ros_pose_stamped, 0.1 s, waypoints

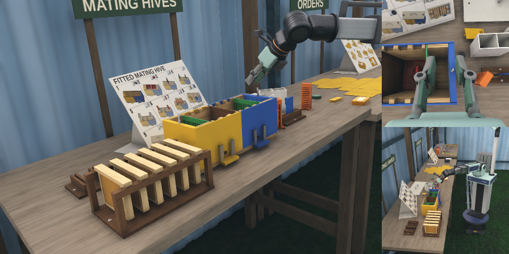R 765 -257 205, 33 -62 -71, -88 -47 0, 34. Camera 1206 748 408, -19 -93 -31, -97 23 -10
pose: {position: {x: 0.7652, y: -0.2571, z: 0.2054}, orientation: {x: 0.794, y: -0.475, z: 0.326, w: 0.194}}
gripper: {position: 0.0340}

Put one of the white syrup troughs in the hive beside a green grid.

pose: {position: {x: 0.7378, y: -0.3078, z: 0.1942}, orientation: {x: 0.834, y: -0.492, z: 0.214, w: 0.127}}
